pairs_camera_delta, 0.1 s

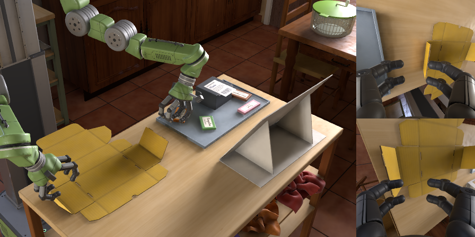R -349 201 1357, 30 52 80, 68 -71 20, 44, tips 18 -30 131, 18 30 131, -18 30 131, -18 -30 131. L -24 9 1639, -34 91 24, -60 -1 -80, 44, tips 18 30 131, 18 -30 131, -18 -30 131, -18 30 130. Base. Camera 1068, 3 -81 -59

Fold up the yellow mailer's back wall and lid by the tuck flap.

R: position x=-7 y=+10 z=-6 rotation rx=-1.9 ry=-2.9 rz=-3.8 grip=-1 index index_x=+0 index_y=+0 index_z=+0 middle middle_x=+0 middle_y=+0 middle_z=+0 ring ring_x=+0 ring_y=+1 ring_z=+0 | L: position x=-2 y=+4 z=+0 rotation rx=-0.2 ry=-0.1 rz=+0.1 grip=-1 thumb thumb_x=+0 thumb_y=+0 thumb_z=+0 index index_x=+0 index_y=+0 index_z=+0 middle middle_x=+0 middle_y=+0 middle_z=+0 ring ring_x=+0 ring_y=+0 ring_z=+0 | base forward=+0 left=+0 turn_left=+0.0
